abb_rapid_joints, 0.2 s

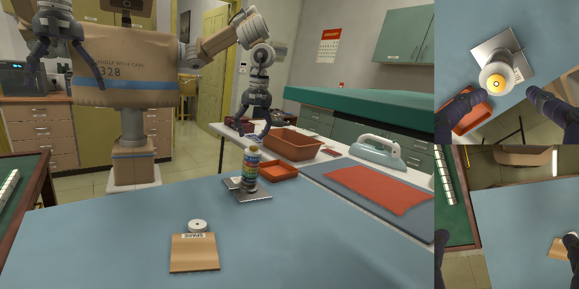R joints 135 -3 -126 68 -74 54 64, 436 -122 353, 0 0 -100, 0 100 0, 126, tips 0 -74 146, 0 74 147. L joints 123 32 -139 78 -66 33 -163, 461 378 222, 0 0 -100, -42 -91 0, 44, tips 0 30 146, 0 -30 146. Torso joints 557. Base. Camera 1049 39 425, -88 33 -35, 32 94 8
T_ROB_R: MoveAbsJ [134.7,-2.8,-125.8,68.4,-74.1,54.0,64.3], vmax, fine, tool0;
T_ROB_R: g_MoveTo 126.1;
T_ROB_R: Set_thumb [0.0,-74.4,146.1];
T_ROB_R: Set_index [0.0,73.6,146.7];
T_ROB_L: MoveAbsJ [123.1,31.6,-138.7,77.8,-66.0,32.8,-163.3], vmax, fine, tool0;
T_ROB_L: g_MoveTo 43.5;
T_ROB_L: Set_thumb [0.0,30.3,146.3];
T_ROB_L: Set_index [0.0,-29.8,146.5];
Set_torso [556.9];
Set_base [0.0,0.0,0.0];

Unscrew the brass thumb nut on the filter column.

T_ROB_R: MoveAbsJ [134.7,-2.8,-125.8,68.3,-74.1,54.0,64.2], vmax, fine, tool0;
T_ROB_L: MoveAbsJ [122.1,32.1,-138.9,77.2,-65.5,32.3,-162.9], vmax, fine, tool0;
T_ROB_L: g_MoveTo 44.4;
T_ROB_L: Set_thumb [0.0,30.6,146.3];
T_ROB_L: Set_index [0.0,-30.4,146.3];
Set_base [0.0,-0.1,0.0];
